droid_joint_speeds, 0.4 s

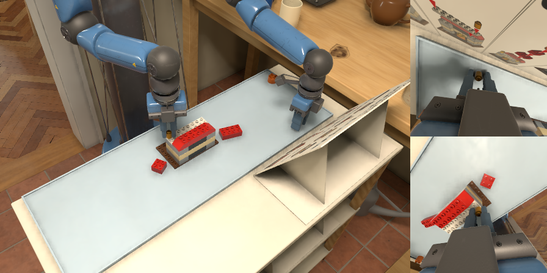R joints -11 -3 107 0 -103 41, 409 -152 99, 1 0 -100, -51 -86 0, 14. L joints 1 23 60 0 -83 11, 566 222 28, 0 0 -100, 21 -98 0, 25. Torso joints 784. Base. Camera 974 -502 804, -51 44 -74, 63 78 3

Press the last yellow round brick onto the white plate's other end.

[0.00, 0.00, 0.00, 0.00, 0.00, 0.00, 0.69, 0.00, 0.00, -0.01, 0.00, 0.00, 0.00, 1.00, 0.001, 0.000, 0.000, 0.000]
